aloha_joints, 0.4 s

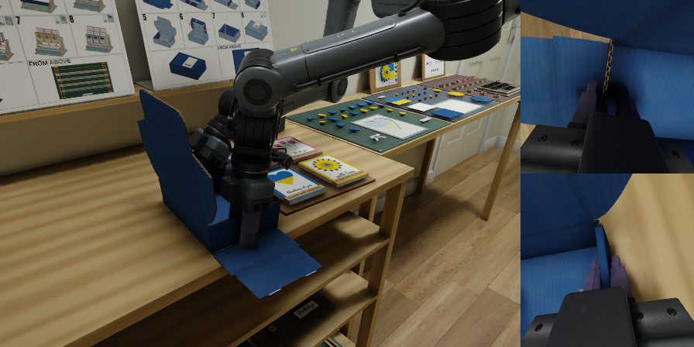R joints 2 1 -12 94 14 -53 1, 578 -191 33, 68 -2 -74, -5 -100 -2, 14. L joints 68 0 -95 46 -66 -17 127, 572 14 17, 13 -1 -99, -11 -99 -1, 31. Torso joints 559. Base. Camera 913 476 423, -57 -69 -44, -78 62 3
[1.195, -0.005, -1.659, 0.798, -1.147, -0.291, 2.220, 0.32, 0.030, 0.013, -0.211, 1.638, 0.247, -0.923, 0.020, 0.15, 0.559, 0.000, 0.000, 0.000]

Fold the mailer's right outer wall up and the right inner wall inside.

[1.227, 0.056, -1.604, 0.939, -1.232, -0.328, 2.315, 0.34, 0.043, 0.039, -0.269, 1.616, 0.323, -0.913, -0.007, 0.10, 0.559, 0.000, 0.000, 0.000]
